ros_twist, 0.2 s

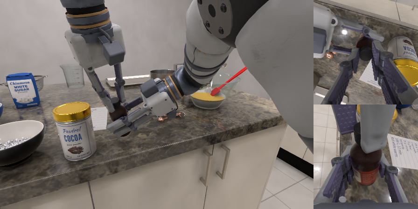R 521 -82 86, 29 80 -52, 94 -14 31, 38. L 497 -76 158, 29 -19 -94, -20 95 -25, 22. Camera 152 -36 273, 86 -36 -37, -39 -92 0

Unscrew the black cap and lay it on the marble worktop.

right_twist: {linear: {x: 0.000, y: 0.000, z: 0.000}, angular: {x: 0.00, y: 0.00, z: 0.00}}
right_gripper: {position: 0.022}
left_twist: {linear: {x: -0.003, y: 0.000, z: 0.005}, angular: {x: -0.57, y: 0.37, z: 1.87}}
left_gripper: {position: 0.000}
